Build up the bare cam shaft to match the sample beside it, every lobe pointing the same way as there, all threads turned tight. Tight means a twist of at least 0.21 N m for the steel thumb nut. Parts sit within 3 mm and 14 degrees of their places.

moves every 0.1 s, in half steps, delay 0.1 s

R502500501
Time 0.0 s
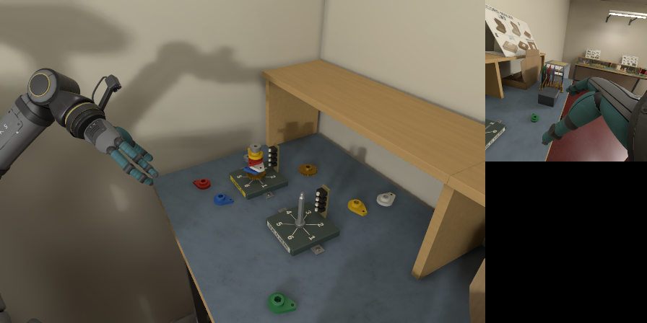C533 R457580364566575503531476408081t513490603i518589604m503590605e364604357

R503496499
R503484499e500484500
R503468499e500468500
R502452501e500452500
R502440501e504444500
R502434501e507440499
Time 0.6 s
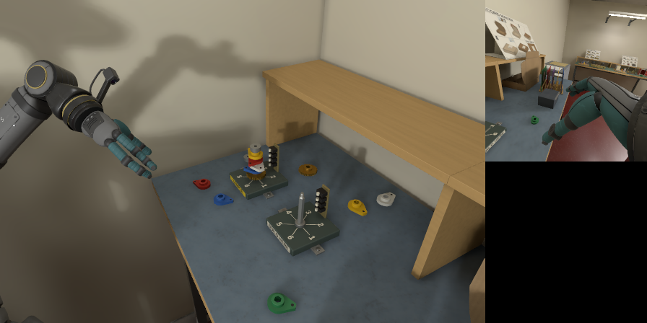C533 R457574364566575503531476408081t513490603i518589604m503590605e364597357

R503438499e504442500
R503442499e503444499
R503448499e500448500
R502450501e500450500
R502452501e500450500
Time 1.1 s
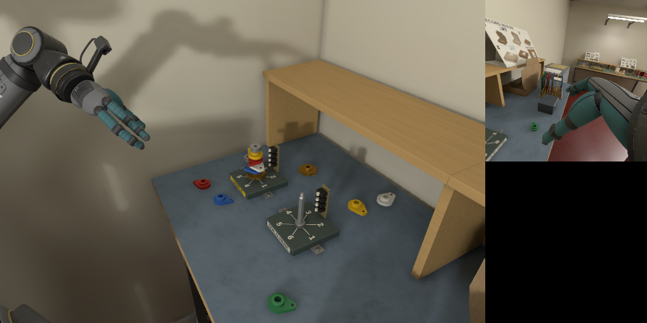C533 R457561364566575503531476408081t513490603i518589604m503590605e365585357

R502452501e498452499
R503452499e498452499
R503456499e497454501
R502466501e490458502
R502480501
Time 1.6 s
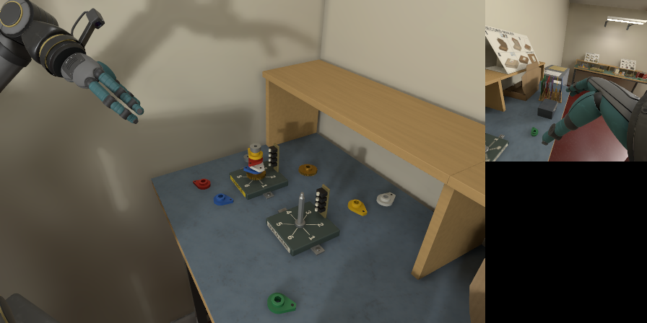C533 R457550364566575503531476408081t513490603i518589604m503590605e364575357

hold
hold
hold
hold
R500498500498494504500
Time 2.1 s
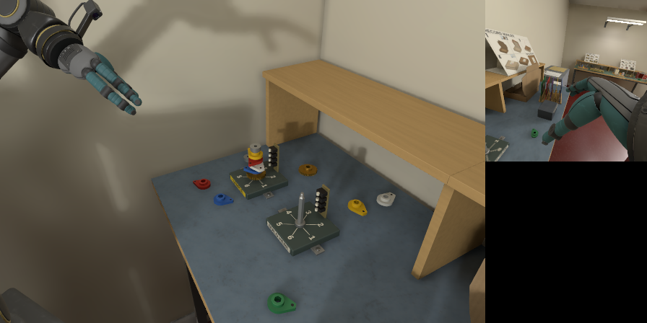C533 R457550364566575503531476408081t513490603i518589604m503590605e364573357

R495500502498484510500
R489500506495470517500e485486474
R485502509492456523500e481482463
R482502512488442528500e478478449
R480506515485426530500e478472434
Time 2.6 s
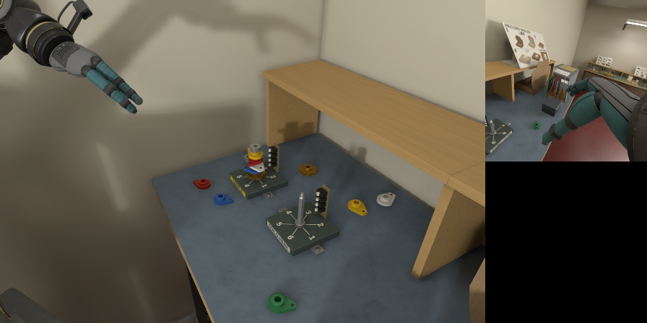C533 R454550366555583514554478419081t513490603i518589604m503590605e361570351

R478510516479414533500e483468423
R480516522476400531500e489464415
R483522525473390528500e500464409
R485530530471382522500e514464406
R488540538472376514500e527466407
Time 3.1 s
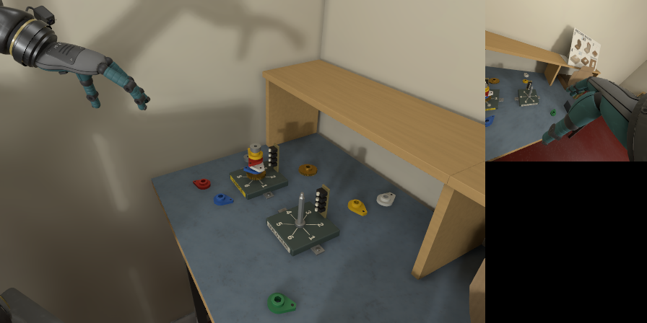C533 R448554371519595525597485482081t513490603i518589604m503590605e359563333

R491548546473372508500
R493558556476372500500
R492566564479374493500
R489572571485378489500e565478450
R485576574489384484500e569482462
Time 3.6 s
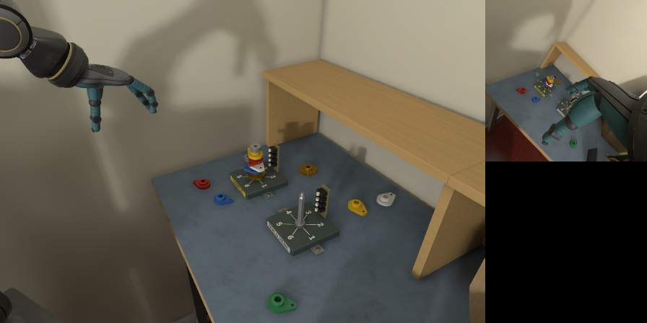C533 R445567383499599514570490570081t513490603i518589604m503590605e369557317

R482578577493394482500e569486475
R478578576498404480500e560490491
R475574572500416480500e554492501
R474568565502428481500e545494506
R474560554501440483500e537496510
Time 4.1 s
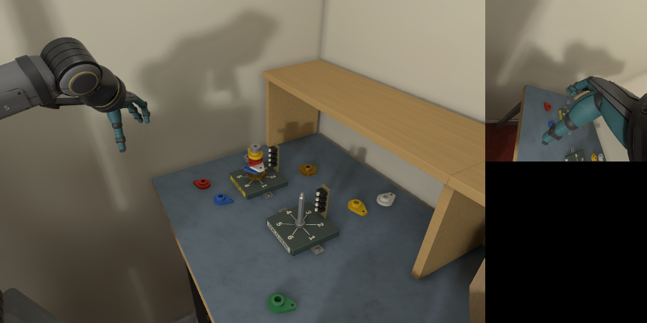C533 R440585400505599512502487599081t513490603i518589604m503590605e383554315

R477550544502454486500e528498510
R482538531502466490500
R489524519502480494500
R496510509502490496500
hold
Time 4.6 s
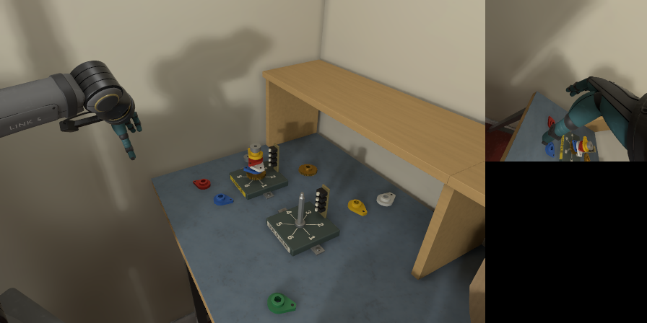C533 R437591405508599515481487597081t513490603i518589604m503590605e387554317

hold
hold
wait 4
B502499497
B506495488
R504500502 B513489474
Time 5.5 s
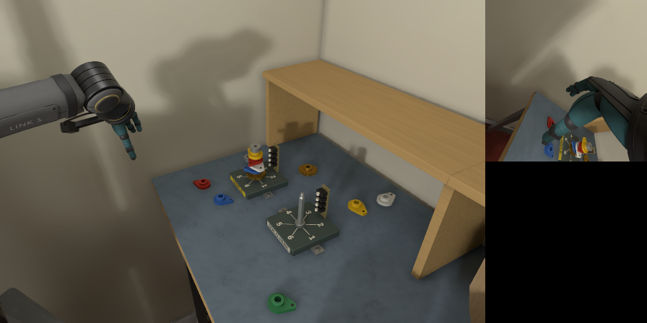C533 R438591405509598515482487597081t513490603i518589604m503590605e388554317

B520483460
B526478447
B530474437
B534470429
B536467423
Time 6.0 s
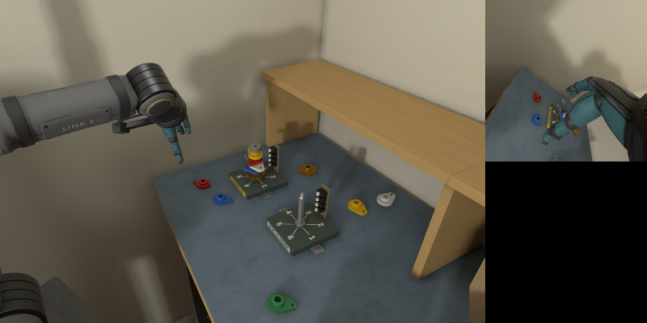C533 R473591397512598513501487599081t513490603i518589604m503590605e407554321

B538466420
B537466421
B536467424
B533470430
B530474438
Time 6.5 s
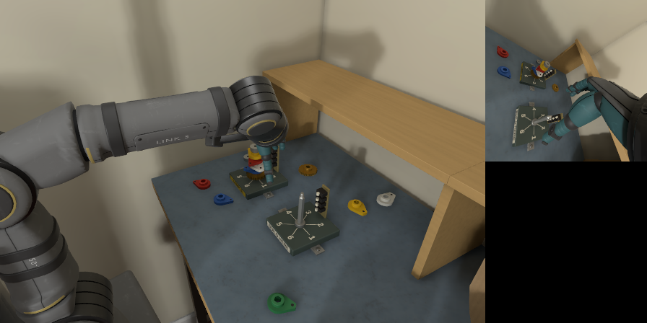C533 R520591375515598509528487595081t513490603i518589604m503590605e435554320

B525479449
B519484461
B512490475
B505496488
hold
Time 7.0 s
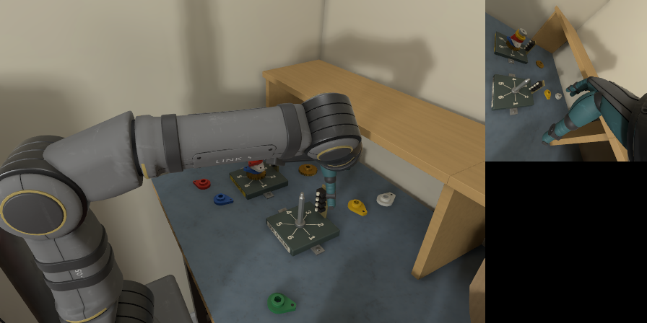C533 R538591361516598508539487591081t513490603i518589604m503590605e447554317

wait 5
Ri501500500m501500500
Ri502500500
Rm502500500
hold
hold
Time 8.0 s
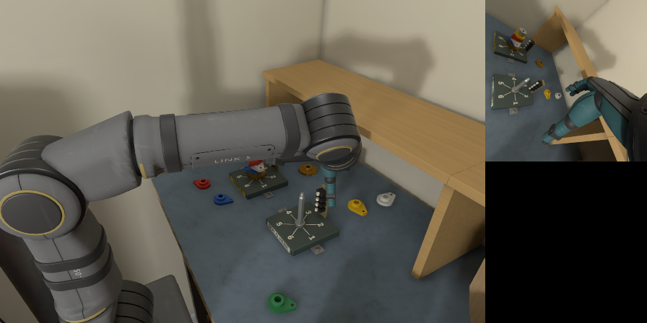C533 R538591361516598507539487591081t513490603i520589604m506590605e446554317

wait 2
R500502511502500496500t500502501i500495501m500497500
R500508526505498493500t500508501i500489501m500492500
R497514553509496489500t500512501i500486501m500488500
R497522577513496486500t500511501i500488500m500488500
R496530605516494483500t500509500i500496500m500489500
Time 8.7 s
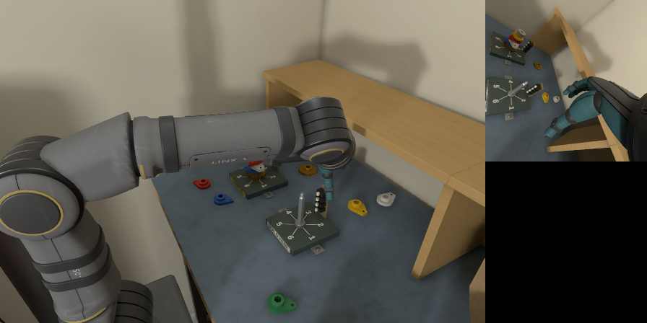C533 R537593369521597512537481591064t513500606i520574606m505578605e445554317

R495536622518494484500t500505499i500497500m500495500
R495540633517492486500t500503498m500496500
R496542636516492489500t500499500i500496500m500496500
R499546634513492495500t500512500i500491500m500491499
R501550633512492498500t500502500i501500500m500499500
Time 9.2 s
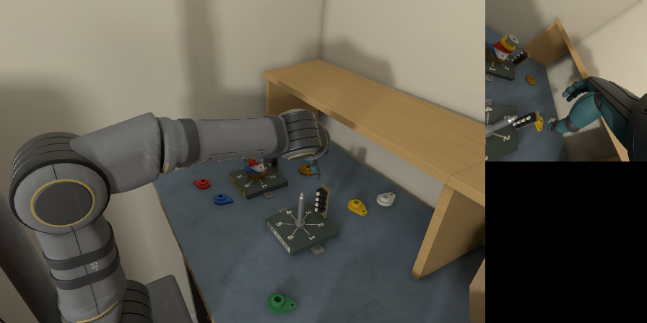C533 R537601397529593524530467590049t513507605i520568606m505568605e452554320

R504556632508492501500t501515498i500495499m500495499
R507564629506492502500t500497499i500504499m500504500
R510572624504492506500i500503500
R512582618502492510500
R513590610502492512500
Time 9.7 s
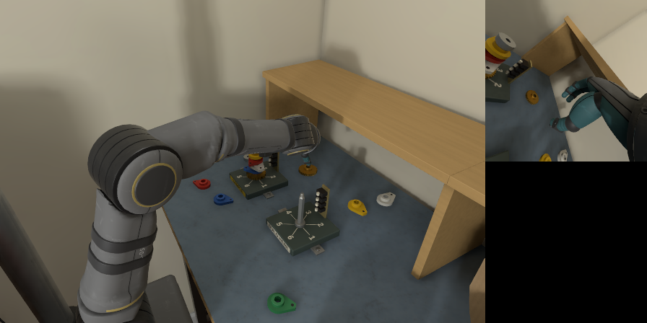C533 R538616424524593529526465590048t513509604i520570605m505570605e470560332

R517596601500492515500
R520596585500492515500
R520590570499492517500
R517576551500492515500
R513556536502494512500
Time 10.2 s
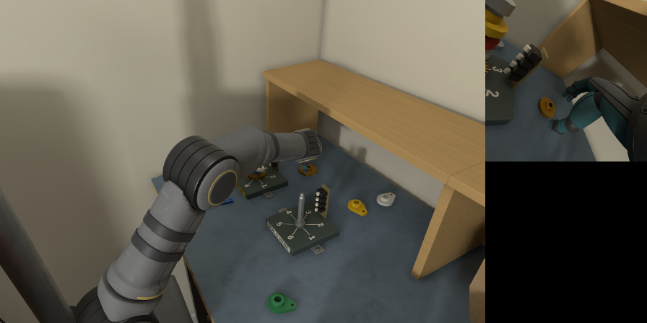C533 R541637443511595529524469592050t513508604i520570605m505570605e485574346

R511536520501496507500
R507518509
R504508502501500503500
hold
R501500498
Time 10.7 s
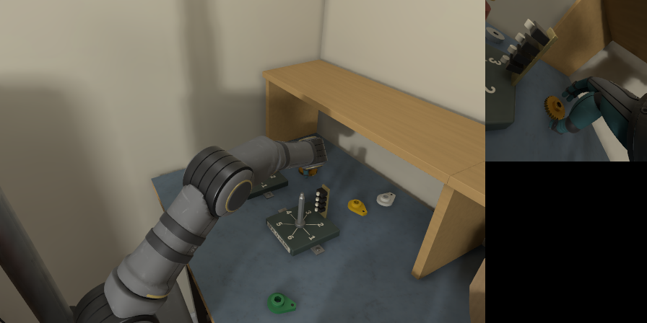C533 R542641445508595530524469592050t513508604i520570605m505570605e488579349

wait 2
R501502503
R503506508
R507510514496500500500
R507514518493500501500
R506516516488500503500
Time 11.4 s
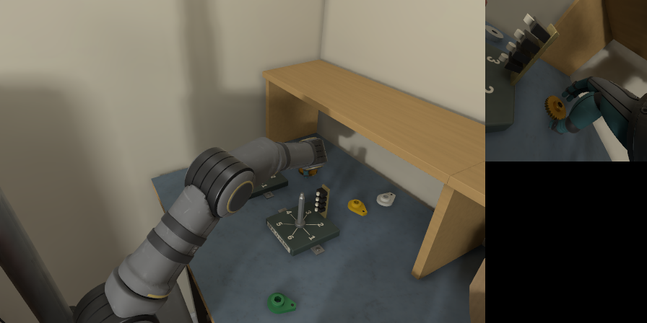C533 R543642447507595529524470592050t513508604i520570605m505570605e488581352

R504516511483500504500
R502512505483500504500
R501508503488500503500t500504501i500497500m500498501
Rt500506501i500495500m500495501
Rt500506500m500495500
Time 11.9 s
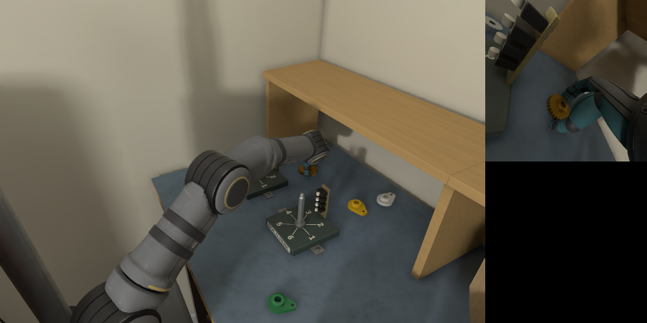C533 R543644449505598519524481595046t513510605i520568605m505568606e487585357

Ri500495500m500494500
R500504500500500500500t500504500i500495500m500494500
Rt500504500i500495500m500500499
Rt500504500i500494500m500502500
Rt501502500i500499500m500498500
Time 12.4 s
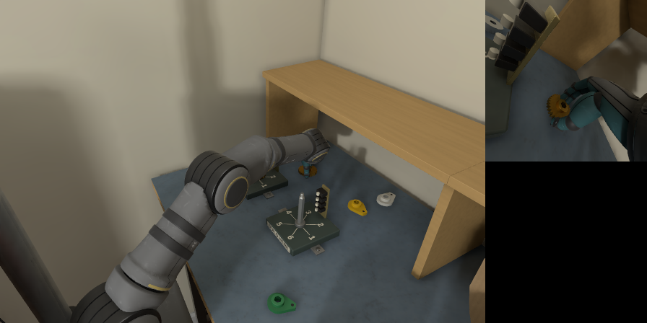C533 R543645449504598518524481595037t512513605i520562606m505564605e487585358

Rt501506499i499497499m500495499
Rt502510499i499496499m500493499
Rt502511499i499495499
R501502492500504500500t501512498i500494499m500494499
R502502486500510500500
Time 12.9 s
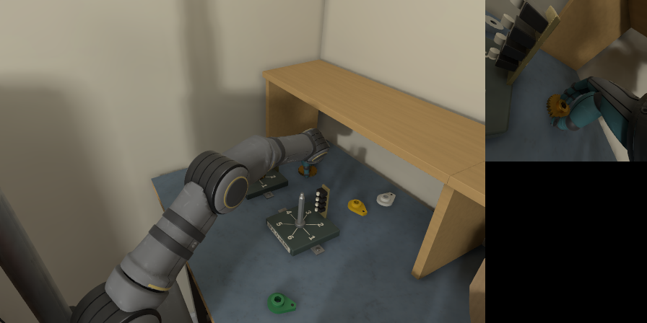C533 R543645449504598518525482595034t512515604i520561605m505562605e486585358

R502502470500520500500
R501502457502528501500m500493498
R497502446500536500500
R492502442500542500500
R485502439500544500500
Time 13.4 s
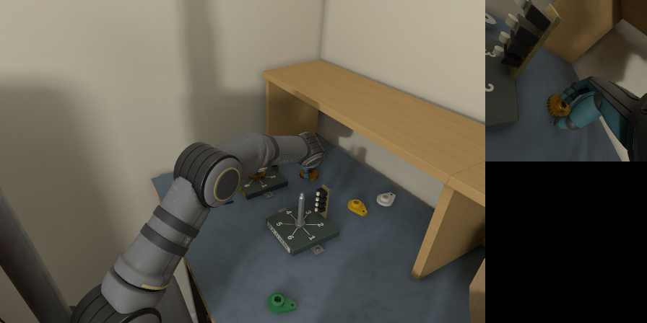C533 R543645442507598517541481589034t513516604i521562605m506562606e480576354

R480502439500544500500
R473504441500544500500
R468504447498544499500
R464504452498542499500
R464502458500538500500
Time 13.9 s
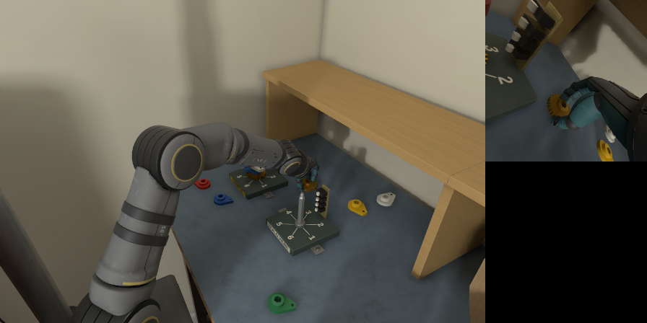C533 R538645430513598514568481571034t513516604i521562605m506563606e464568355

R470502468500530500500
R479502478500520500500
hold
R496502494
R500502496500502500500
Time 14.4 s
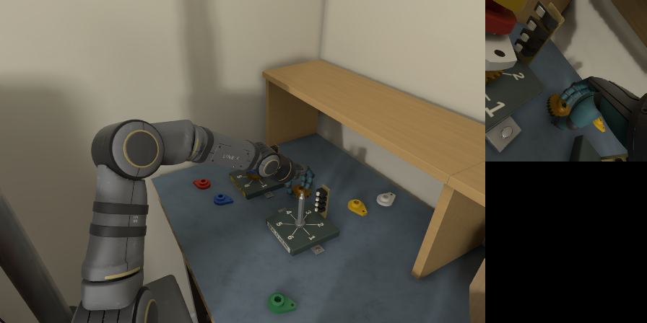C533 R533645424515598511579481558034t513516604i521562605m506563606e453568357

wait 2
Rt501507499i499494499m500494498
Rt500502500i500498500m500498500
Rt500499500i500501500m500501500
R500500500t500499500i500502500m500502500
R500498500t500498500i500502500m500502500
R500492500t500497500i500502500m500502500
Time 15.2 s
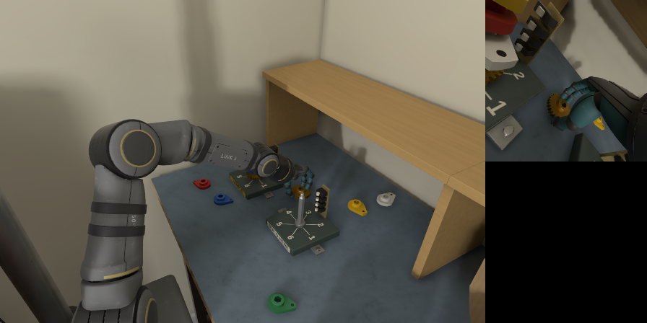C533 R533645424515598511579481558038t513514604i521565606m506565606e452568357

R503486499500498500500t500494500i500506500m500506500
R503480499497496501500t500497500i499503500m500502500
R504478500492490508500t500493501i499507500m500506500
R504480500488482512500t500489501i499510500m500510500
R507484499484476517500t500490500i500510499m500510499
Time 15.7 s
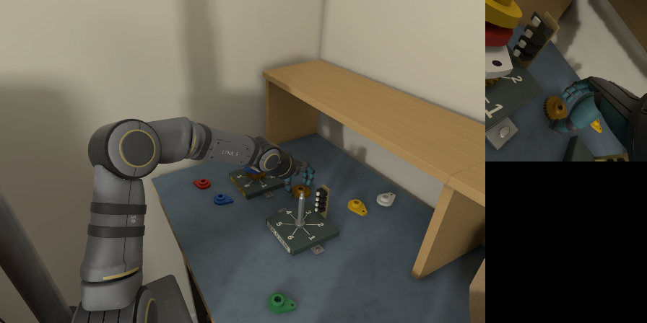C533 R533641424511599508577486562056t512505605i520573606m506573606e454567356

R507490499483472519500
R506494501487476516500i500503500
R504496500493484512500
R503498499497492507500
R501498498498496504500
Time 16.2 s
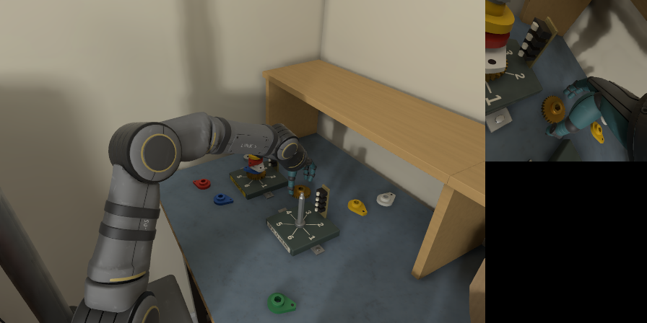C533 R533640424500600501567499574068t512499604i520580605m506579605e461568355

hold
hold
hold
R502504501
R503510503501500498500
R507520505
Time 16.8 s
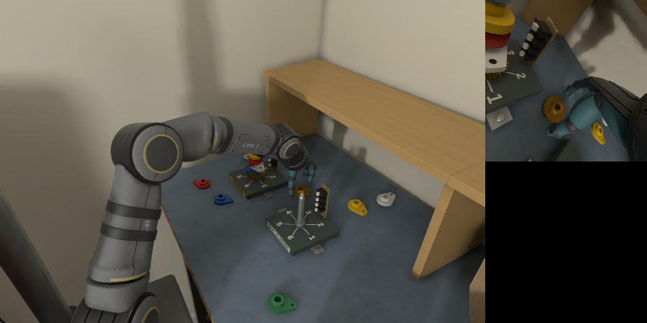C533 R533641424500600500567500575068t512499604i520580606m506579605e462568355

R507526505503500497500
R506526502
R504522502
R502516501
R503512499t500503500i500498500m500497500
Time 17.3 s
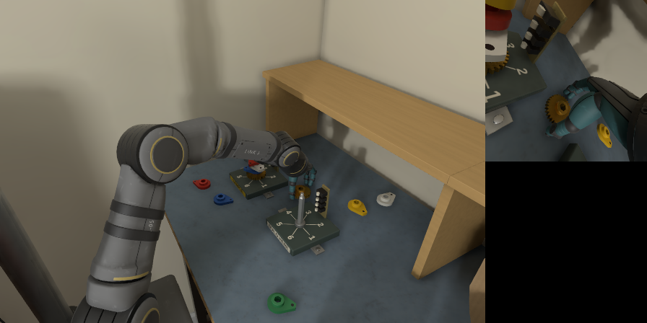C533 R534646425501600501567498575068t512499604i520580606m506579605e463569356

Rt500505500i500496500m500494500
Rt500506500i500496500
Ri500496500m500495501
Rt500507501i500496500m500495501
Rt500507500i500496500m500495500
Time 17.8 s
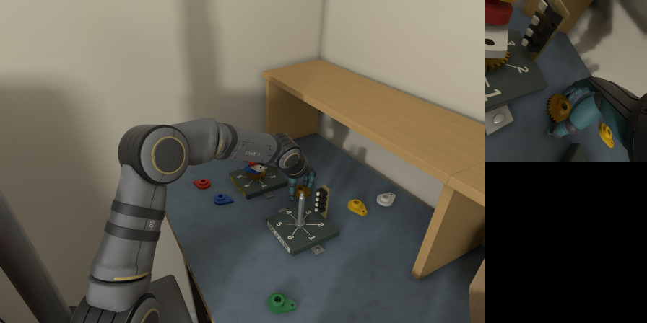C533 R534646425501600501567498575059t513502604i520574605m506573605e463570356

Ri500496500m500495500
Ri500496500m499500500
Rt500506500i500496500
Rt500507501i500495500m500502500
Rt500504501i500499500m500498500
Rt500511500i499497500m500495499
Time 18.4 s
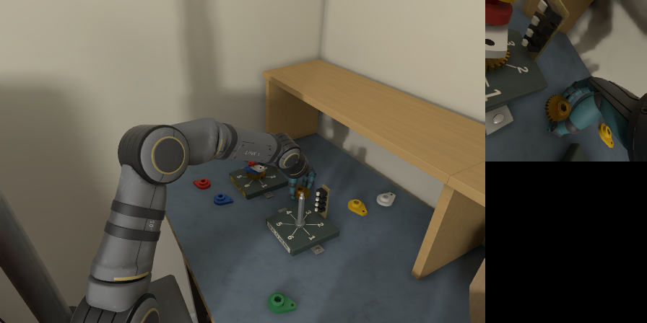C533 R534646425501600501567498575053t513505605i520569606m505571605e463570356

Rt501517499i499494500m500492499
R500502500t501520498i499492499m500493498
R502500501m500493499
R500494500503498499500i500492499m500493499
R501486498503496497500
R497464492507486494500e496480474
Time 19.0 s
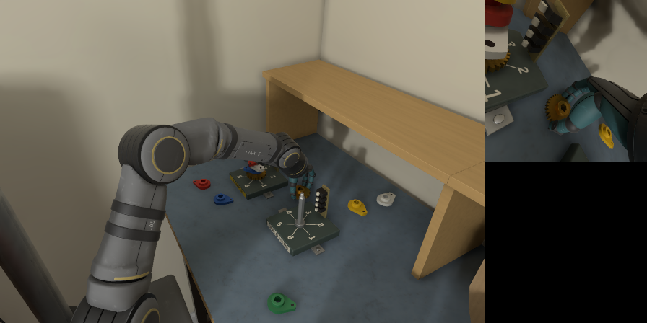C533 R534645425501600502566498575049t512507605i520569605m505569605e463569356

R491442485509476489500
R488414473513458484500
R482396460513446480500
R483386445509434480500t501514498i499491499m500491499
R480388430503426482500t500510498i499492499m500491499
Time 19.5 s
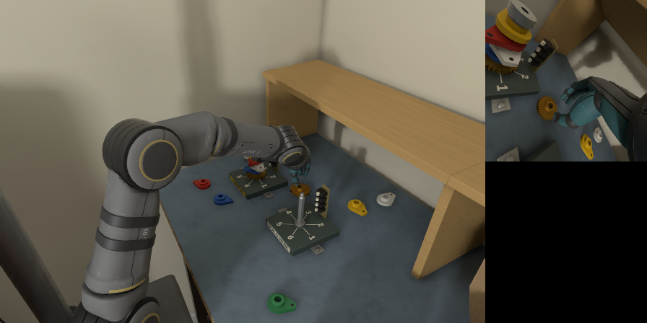C533 R532628420511599511539485591022t514525603i520559605m505560604e463560340

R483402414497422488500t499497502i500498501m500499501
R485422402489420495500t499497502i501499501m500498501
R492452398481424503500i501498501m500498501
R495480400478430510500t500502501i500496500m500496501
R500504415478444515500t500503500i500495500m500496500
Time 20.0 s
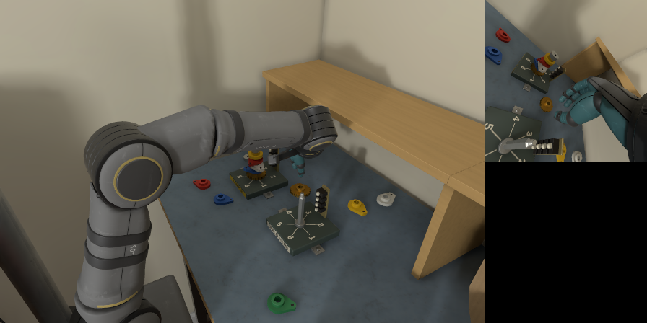C533 R528613400509599510484492598016t513526604i520554605m505554605e465558331

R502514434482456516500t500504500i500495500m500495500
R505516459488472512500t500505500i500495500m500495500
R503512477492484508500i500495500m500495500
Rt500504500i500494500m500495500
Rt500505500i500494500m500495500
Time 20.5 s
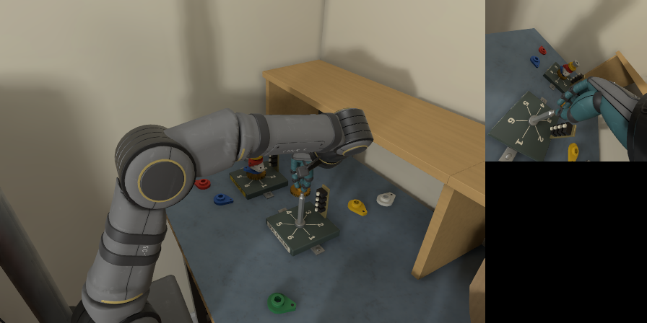C533 R528615391500600502463498593002t513532605i520546606m505547605e471560334

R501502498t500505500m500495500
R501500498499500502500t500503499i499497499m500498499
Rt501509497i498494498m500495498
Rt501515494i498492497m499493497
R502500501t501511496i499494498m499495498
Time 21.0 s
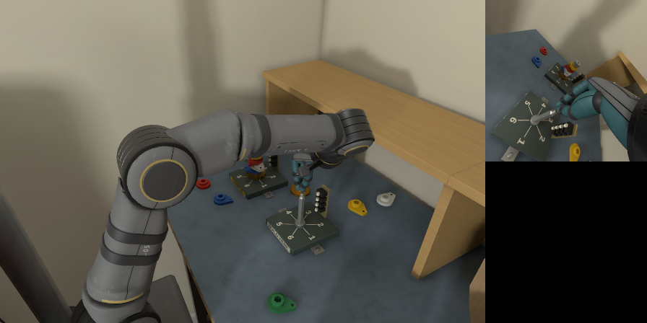C533 R528615391499600502463498593000t513537604i520542605m505542605e471561334

R502496505502504496500t500499500i500504501m500506501
R503490512504512495500t500478502i502522502m501523502
R503480528508524491500t500464501i501536500m501532501
R504476545514538488500t500467500i500531499m500530499
R503482569516552487500i498518497
